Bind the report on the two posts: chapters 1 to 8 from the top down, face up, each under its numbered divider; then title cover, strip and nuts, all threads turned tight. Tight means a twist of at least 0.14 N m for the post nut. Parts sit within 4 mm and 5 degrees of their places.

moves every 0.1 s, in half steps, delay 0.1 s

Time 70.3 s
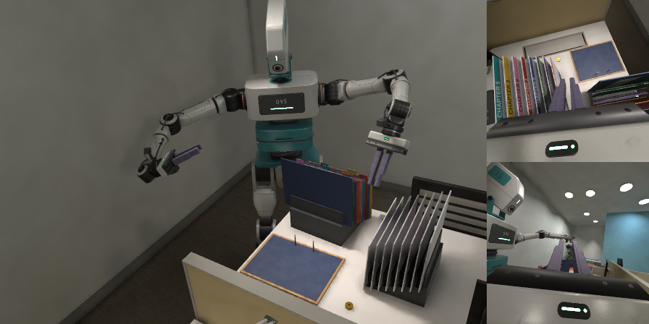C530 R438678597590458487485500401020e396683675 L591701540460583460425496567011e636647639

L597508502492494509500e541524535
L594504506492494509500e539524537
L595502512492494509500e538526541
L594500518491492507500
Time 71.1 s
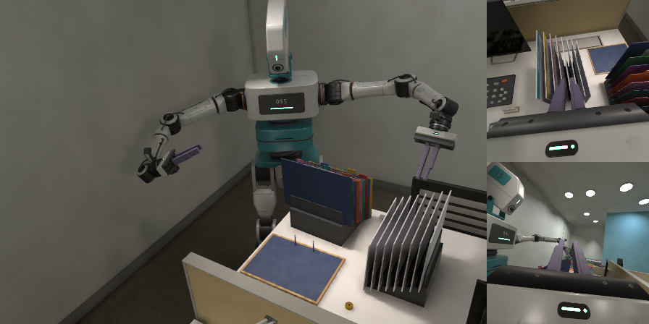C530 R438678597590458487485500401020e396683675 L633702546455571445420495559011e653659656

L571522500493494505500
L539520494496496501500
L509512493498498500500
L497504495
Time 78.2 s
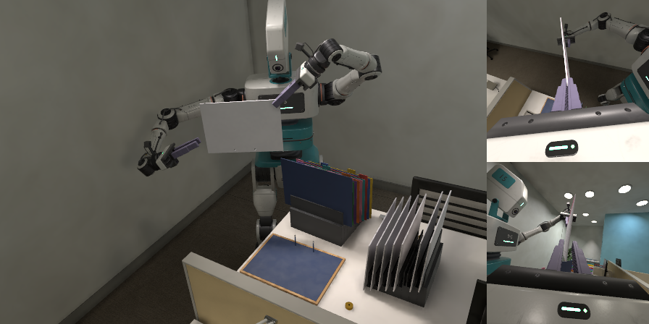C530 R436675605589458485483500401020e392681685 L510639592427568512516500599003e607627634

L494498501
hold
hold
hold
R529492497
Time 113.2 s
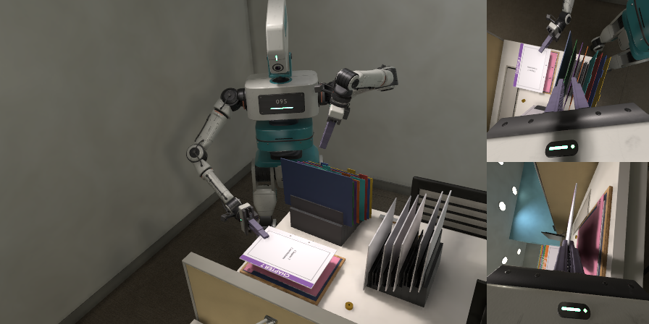C530 R494764558550501413500600501003e421721664 L554682586470595508526500597020e623640633

R500496502
hold
hold
R500498500
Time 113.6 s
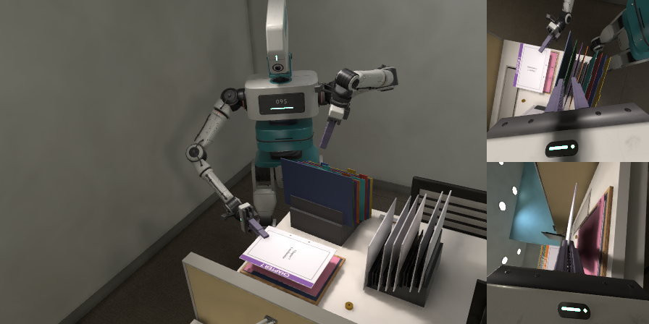C530 R494764558550501413500600501003e421720663 L554682586470595508526500597020e623641633

R502500502 L502504500498502500491
R510502512 L504522499496512497500
R518504523 L509538497497522493500
R520506526 L511534496497528491500
R515506521 L513522494499530492500
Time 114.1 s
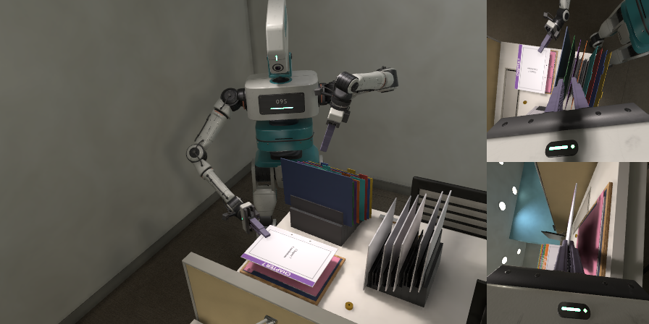C530 R496765560550501413500600501003e421721665 L555687586473596509534501594020e623642632

R512504514 L517516493499530492500
R507504507 L517516493502528490500
R504506503 L513530496502526490500
R500510500 L508546499501522492500
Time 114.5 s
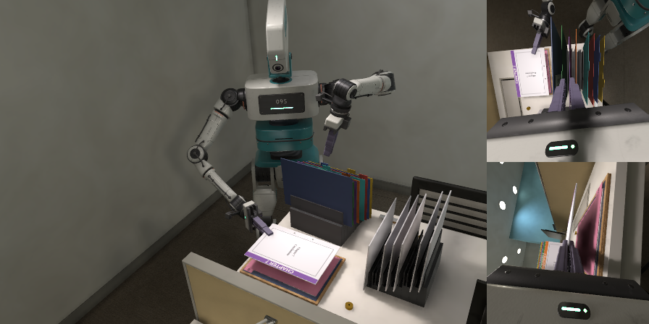C530 R499766564550500413500600500003e421723666 L558691584482597514554498584011e619644629

R500512500 L504538503501512496500
R502512502 L502520502
R500514502
R500514500 L500502500500500500500
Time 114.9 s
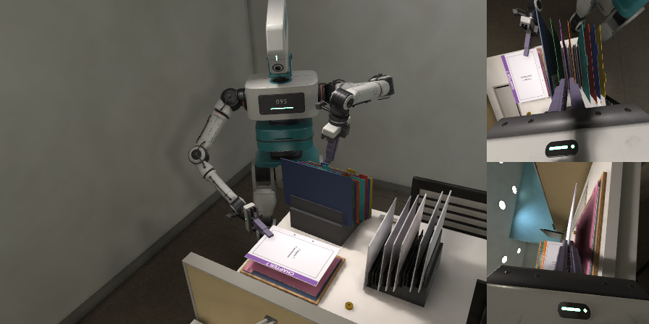C530 R499769564550500413500600500003e423724666 L559698584487598517563495578011e619647627

hold
R500502500
hold
hold
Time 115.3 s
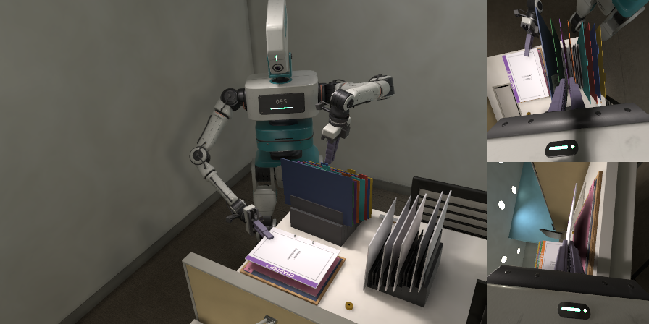C530 R499771564550501413500600500003e424725666 L559699584487598517563495578011e619647627

R500508500497500504500 L497528504
R500516500497500506500 L497556506e512516500
R502518500497500506500 L499568506
R500512498497498506500 L499562506
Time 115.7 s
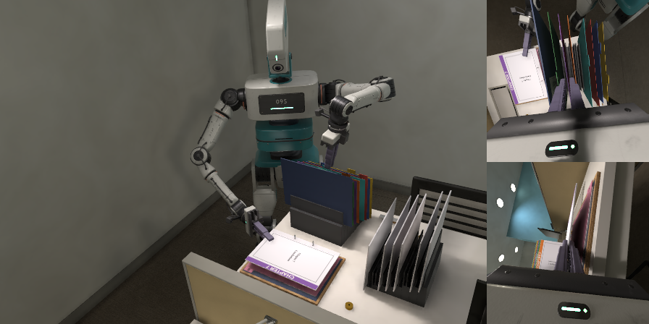C530 R499774564550501413496600500003e425726665 L559707585487598517563495578011e620649627

R500508498497498506500 L497552506
R500504500497500504510 L495540505
R500504500498500502507 L497526506
L497512504500500500489
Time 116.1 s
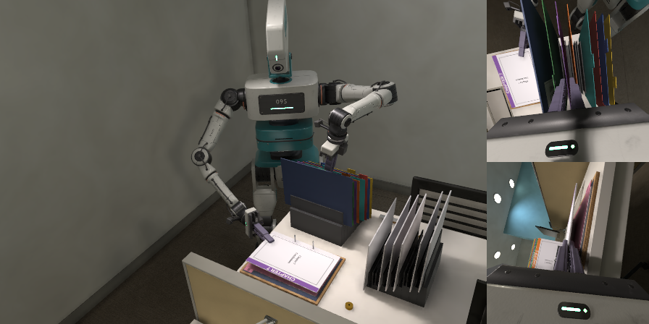C530 R499776564550503414493600499003e426726665 L558717586487598517563495578011e622654626

L498506502
L500504500
hold
R500500502
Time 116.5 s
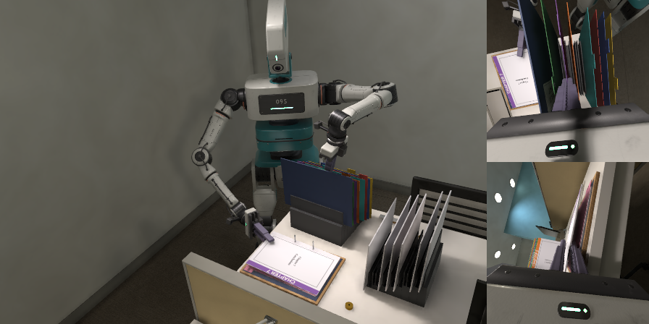C530 R499776563550502414493600498013e426726665 L558718586487598517563495578001e622654626

R498500502
R492500501
R484500501 L500498500
R473498506 L500488500
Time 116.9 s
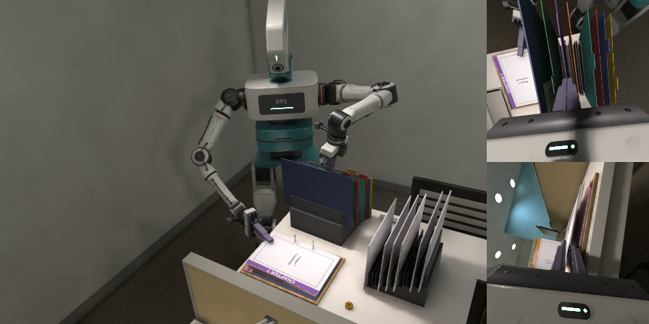C530 R498776564551502414493600498010e426726665 L558718586486598517563495578000e622654626

R445496523e461480516 L498450500
R426494541500502500510e446474530 L494414499
R450488544493504507500e458486534 L485400508502500502500
R491484541483506515500 L471404517505500507500
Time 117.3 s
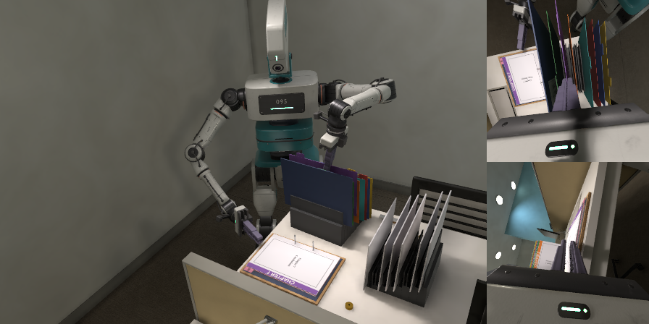C530 R486775570549502413492600498010e418722669 L557706586486598517563495578000e621650627

R510482538478508521500 L454418531508500512500
R505484541476508524500 L438430546512500514500e478472500
R494482548476508524500 L428434553513498516500e478476500
R485480552476508524500 L426434553515498517500e478482500
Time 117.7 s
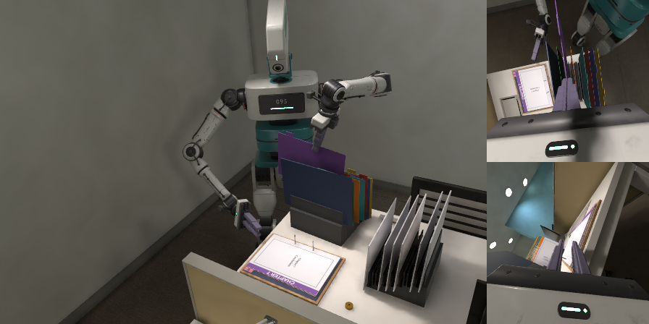C530 R486771579545495411475595482020e415724676 L546688594478595524563495578000e616644627

R477478553478508525500 L428436553515498519500
R473476554478506525500 L428436555515498519500
R468476558476506524500 L428436555515500519500
R464476559476508524500 L426436555515500519500
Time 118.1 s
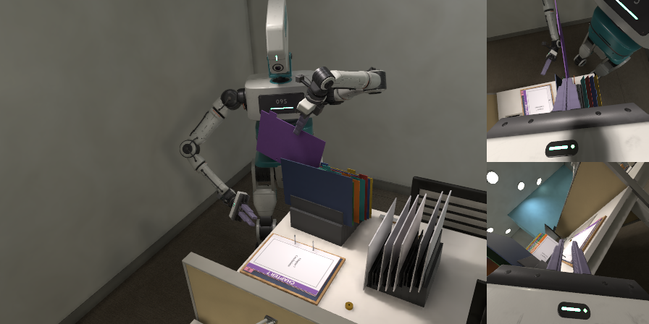C530 R481766591541488410456584469020e410723684 L530674606465587534562495578000e611640627

R466476557478508525500 L426438555513498518500
R470474558478508525500 L428438555513498516500e475484502
R472474560476508524500 L428438555513498516500e471482501
R476478561476506524500 L426440555513498516500e469486501
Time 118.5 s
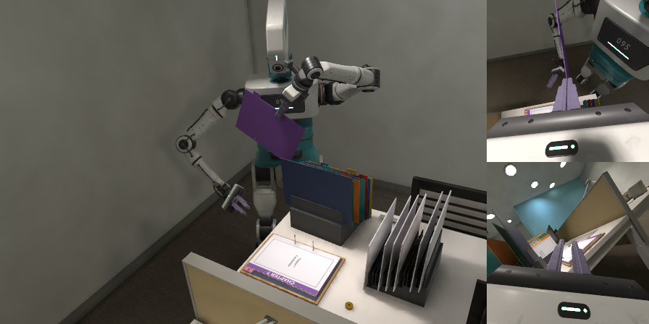C530 R473760604539480410439568459020e405719692 L514660619454578542562495578000e605637626

R482478560476506522500 L424452554510498514500e471486503
R488478559476506522500 L427468551504496511500e471484503
R494478562478506525500 L439506539489490502500e486480510
R502480561478506525500 L452540522476484496500e499474516
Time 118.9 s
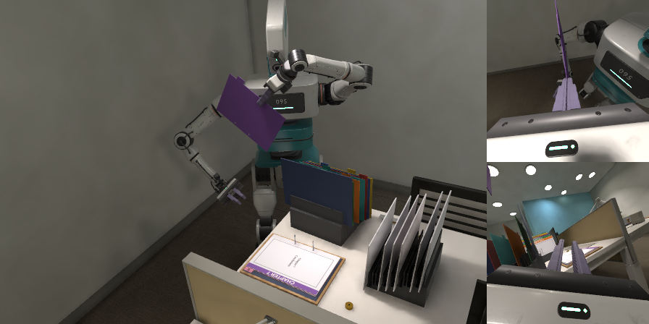C530 R470756617539471412426547452020e402717698 L498651630446572544560497580000e598633627

R510480562476506524500 L464554512473482493500e503470521
R516482561476504524500 L469558505471482491500
R522482560476504524500 L471558503471482491500
R529480558476504524500e503504507 L471558503471482491500
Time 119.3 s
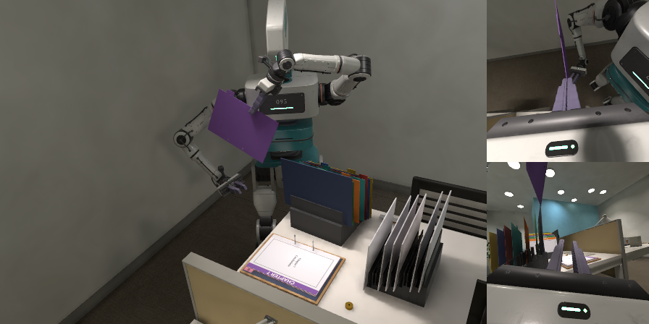C530 R472751631542464417417523449020e401716703 L489664633447583520549511586000e597627632

R538472541476504522500 L473558502471482491500
R541468523478504521500 L474560496471484491500
R529478507488502512500 L481568483478492488500
R513490496 L491568470487502484500
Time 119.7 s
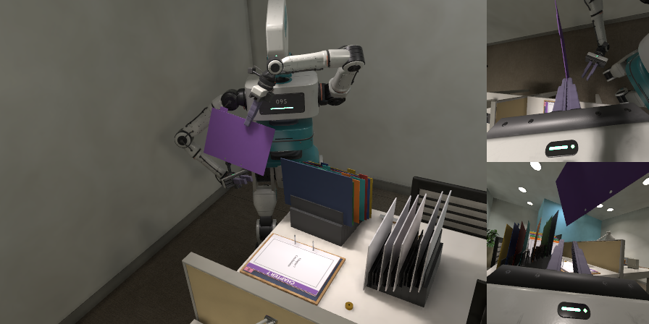C530 R480745639545458421413501450020e402717704 L483677632453588495540527588000e592618638

L505548460502512486500e474526475
R501500496 L517520458516522490500
L525502462523526494500
L526496466525524494500
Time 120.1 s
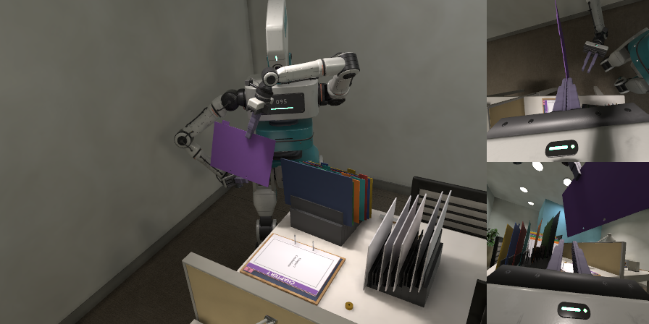C530 R481745638545458422414500450020e402717704 L485686624461592503552519583000e586623633

L528494468525524494500
L530494466523526494500
L531498462521526495500
L533508457519528493500
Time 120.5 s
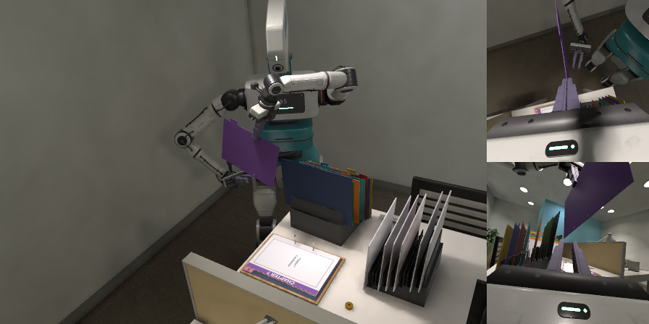C530 R481745638545458422414500450020e402717704 L492684616468591528568501573000e583635625

L539530450512530490500
L542550444502530490500
L539570446486524489500
L534582451473518490500
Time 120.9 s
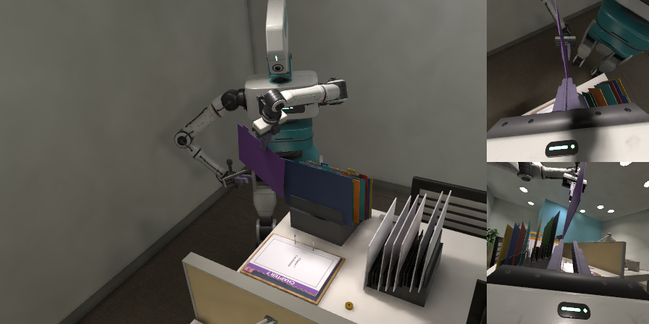C530 R481745638545458422414500450020e402717704 L500692605482590539582492556000e573644622

L525578462467512492500e529496497
L515566470468506497500
L509540483478502498500
L503520492
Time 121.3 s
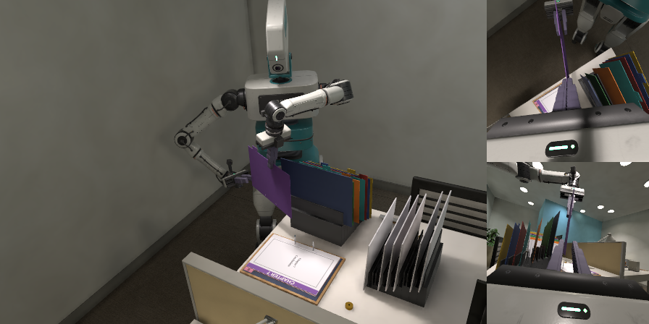C530 R481745638546458422414500450020e402717704 L505708597489597519586500551000e577645621

L501508496
hold
hold
hold
hold
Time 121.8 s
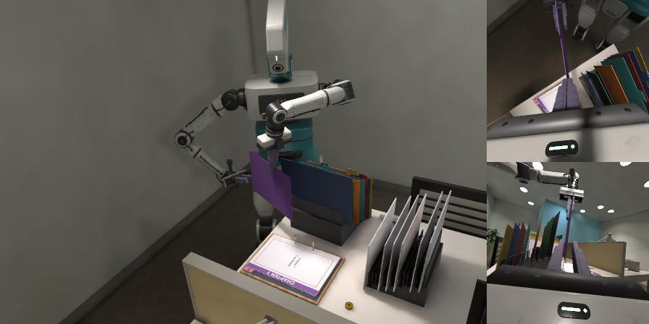C530 R481745638546458422414500450020e402717704 L505710597489598518586500551000e579645621

hold
R500502500
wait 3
R511490482500500502500
R520480463
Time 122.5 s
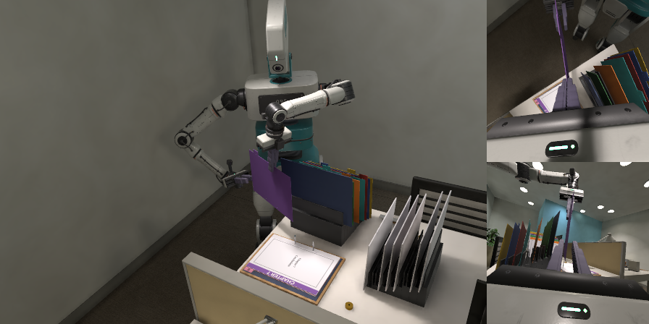C530 R481745638545458422414500450020e402717704 L505710597489598518586500551000e579645621

R523476459
R520480467500498500500
R514488478
R508494487500500500480
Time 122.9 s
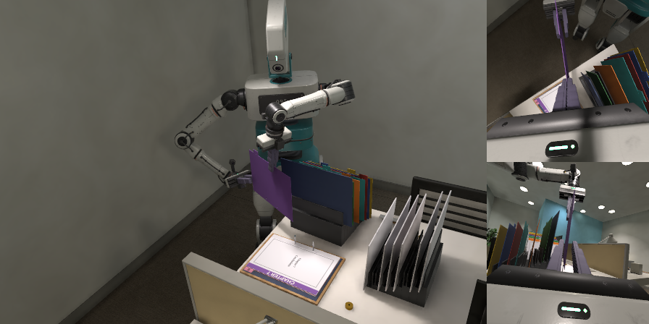C530 R485741630546458422414500449020e402718701 L505710597489598518586500551000e579645621

R503498494
R501498496
hold
hold
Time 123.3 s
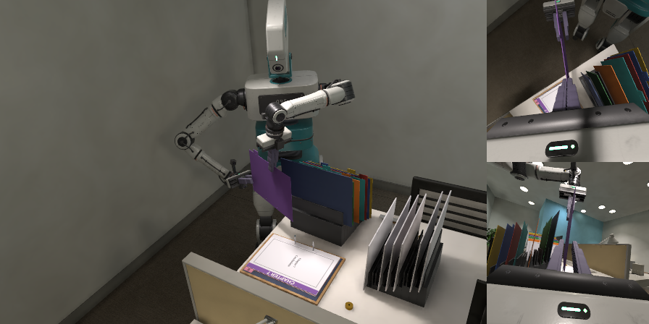C530 R486740628546458422414500449012e403718701 L505710597489598518586500551000e579645621

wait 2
R500500500
L500500500500500500519
R500498500 L500498500
L500496500
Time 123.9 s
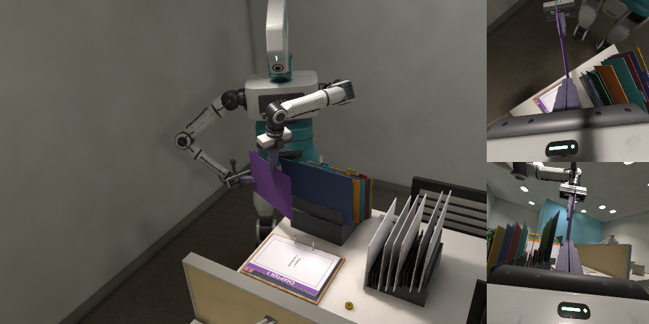C530 R486740628547458422414499449000e403718701 L505710597489598518586501551000e579645621

hold
R500498500
hold
hold
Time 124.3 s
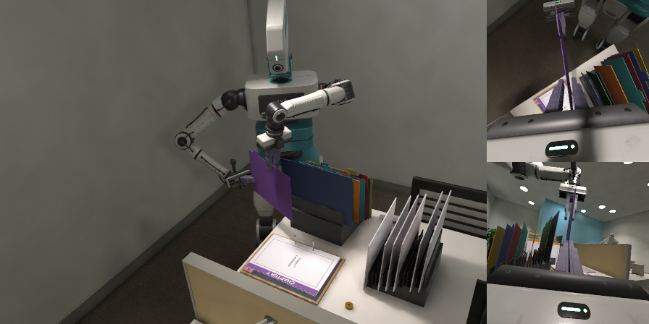C530 R486739628546458422414500449000e403718701 L505709597489598518586500551019e579645621

L500498500
L502488498
L505452493
R500500498500500498500 L511422484500498500500
R502502478508498489500 L516432476500486500500
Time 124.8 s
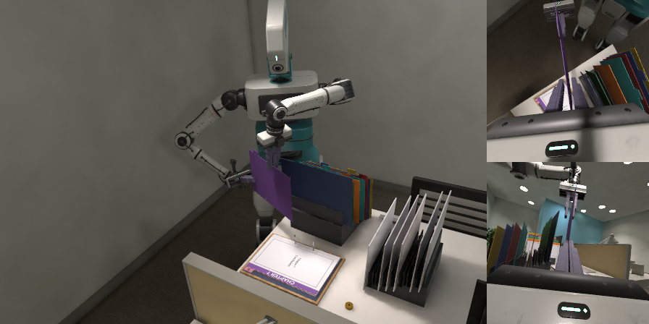C530 R486739628546458422414500449000e402718701 L506705596489598518586500551019e578644621

R501504456518494479500 L521462473500474498500
R503504448523494473500 L525484470500466498500
R503504448523494471500 L525494470498464500500
R505506448523494471500e508506475 L525498472498464500500
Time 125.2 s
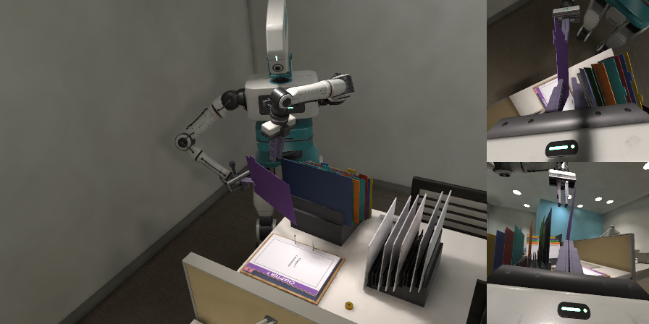C530 R487740620543461419417517448000e404719698 L510695590487598516576500565019e579640623

R503506446521494473500 L523500471498466500500
R503508448521494473500 L523502471498466498500
R503510448523492473500 L525504472500466498500e517492505
R503510448523492473500 L525504470500464500500
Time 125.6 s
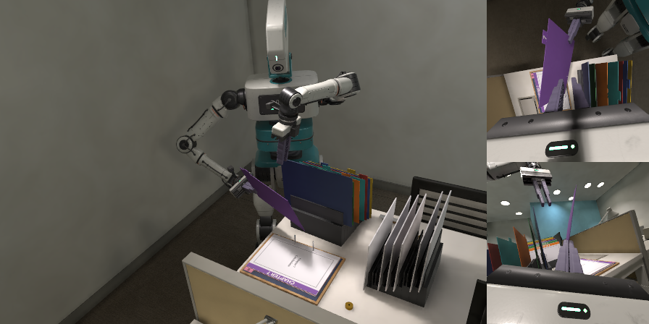C530 R488742609539467414426543449000e406721693 L515694584484598510556500583019e585639623

R505512448521492473500 L526504468498464500500
R505516448521492473500 L526506468498466500500
R503516448521492473500 L528508468500466500500
R503516448523492473500 L528514468500464498500
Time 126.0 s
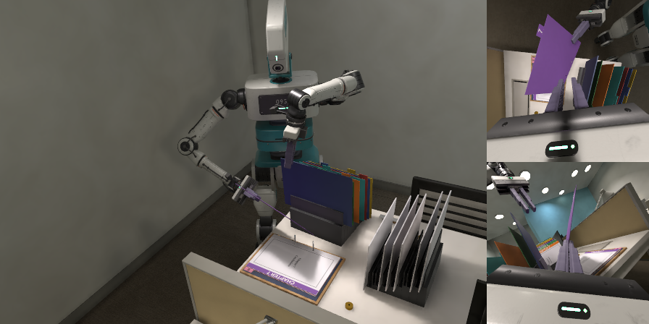C530 R488745597539473412440565454000e408722688 L521696577482598505532501595019e588638623

R503516448522492475500e507496471 L527518470500464498500
R505516448522492475500 L527520470500466500500
R505514448524492476500 L529524470500466500500
R503514448524492476500 L529526470500466500500
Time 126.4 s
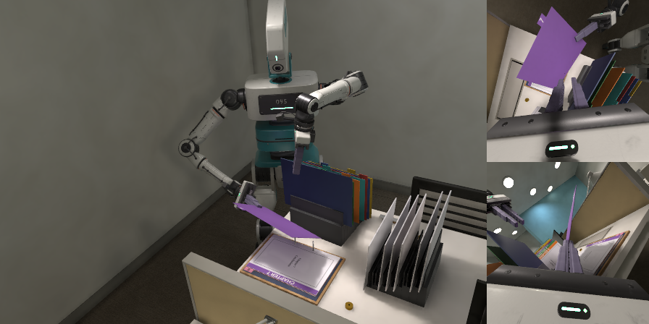C530 R489748585540481410458583463000e410722682 L527699570482598501505500600019e592639623

R505514448524490476500 L529528470500466500500
R504514450524490476500 L529530470500466500500
R502514450524492476500 L529530470500464498500
R507518448524492476500 L529530472500464500500
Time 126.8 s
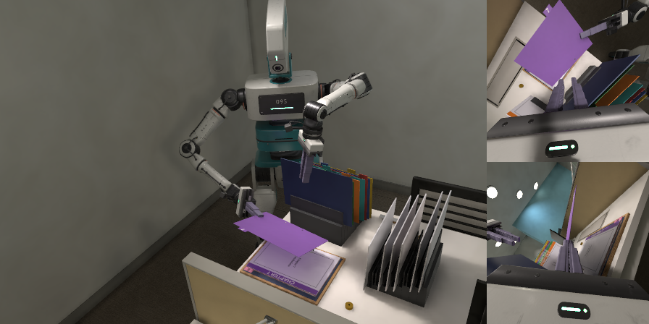C530 R490751574544490411476595478000e411720677 L534705564482598497479500598019e595641622

R509524449522490475500e517490458 L527530474500468500500
R510538453522492477500 L519520483500480500500
R511548457519494481500
R508540475512496490500
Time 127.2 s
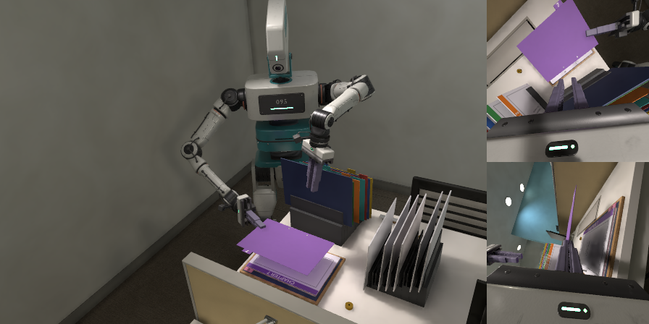C530 R492757562549498413495600495000e415719668 L539711558484598493457499590019e597643622

R503524492
R500512500
R498508502
hold
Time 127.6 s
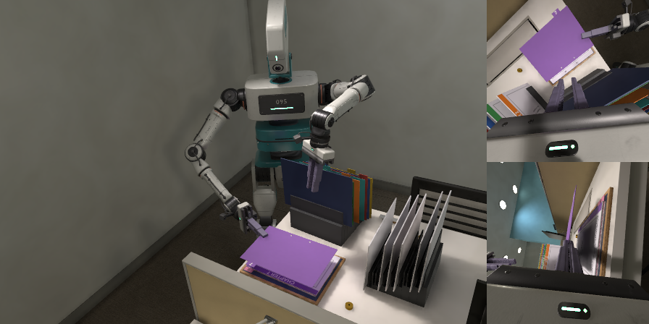C530 R493764559551500414499600500000e420720665 L539711558484598493457500590019e597643622

hold
hold
R510502514 L529474499498496512492e546486516
R518506525 L559448498496490526500e592482530
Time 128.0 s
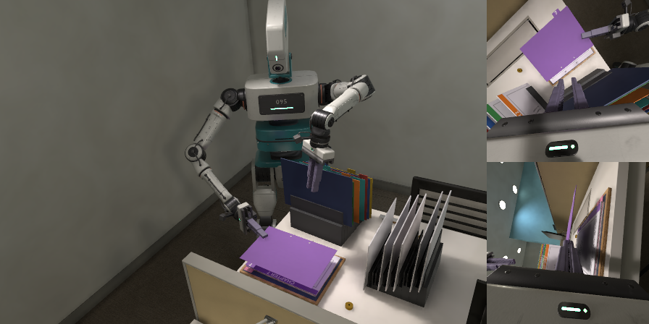C530 R493764559550500414499600500000e420721665 L539711558483598493457499590019e597643622

R518506525 L578440497495486532500
R515508521 L580446495497486530500
R508508513 L580456493495486528500
R505508507 L584464492494486525500
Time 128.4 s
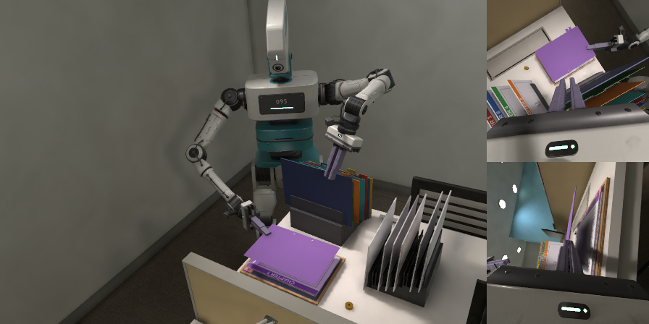C530 R497766565550501414499600500000e420723667 L556698557463592486449492586011e618642629

R504506503 L590474493492484523500
R502510502 L593486491492482521500
R500512500 L595498489491484517500e565526549
R500512500 L595508491492484513500
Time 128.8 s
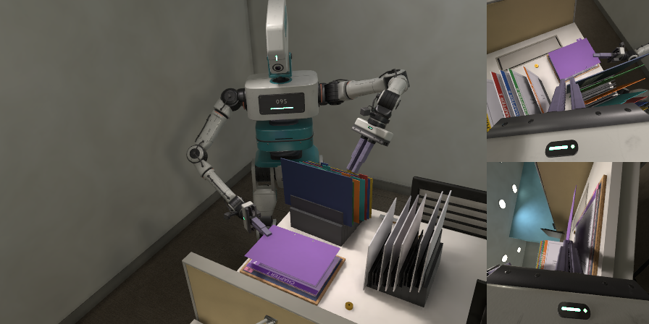C530 R497768565550500414499600500000e421724668 L576694555450583475440488579011e637647640

R500514500 L594512493490484511500
R498516500 L596518496490484509500
R500510500 L595522500489484506500
L595526502489484504500
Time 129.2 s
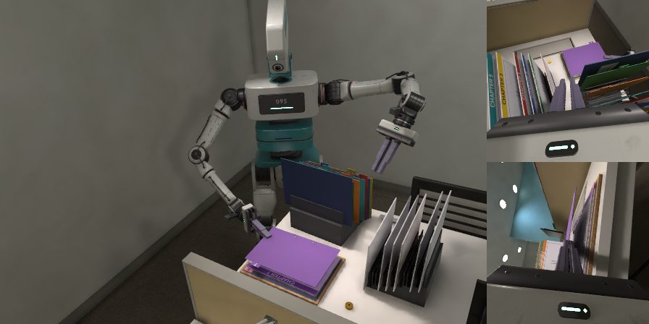C530 R497771565551500414500600500000e422725667 L598697554447576463432488572011e649654650

L595528504489484504500
L594530506491484503500
L594534506491484503500
L591536501489484502500
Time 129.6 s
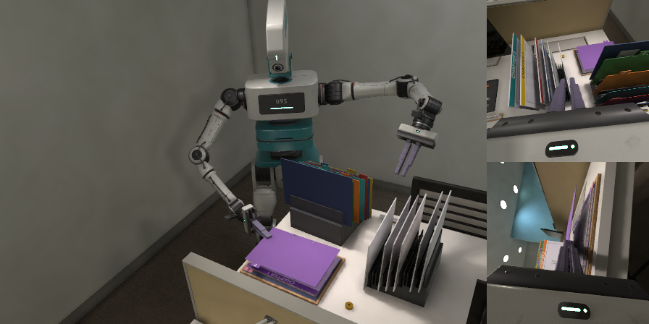C530 R497771565550499414501600500001e423725667 L618703555450571451424492564011e657663662

L579548491490486500500
L562552482492488501500
L533538483496492499500
L508518491498496500500
